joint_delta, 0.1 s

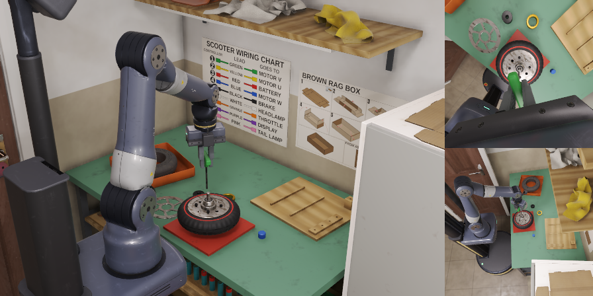R joints -17 20 100 0 59 -43, 417 107 241, 1 0 -100, 86 -50 0, 15. Torso joints 552. Base. Camera -595 -1011 1060, 62 64 -45, 72 -70 -1

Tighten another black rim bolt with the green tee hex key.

R486496511501494233485 B500500500
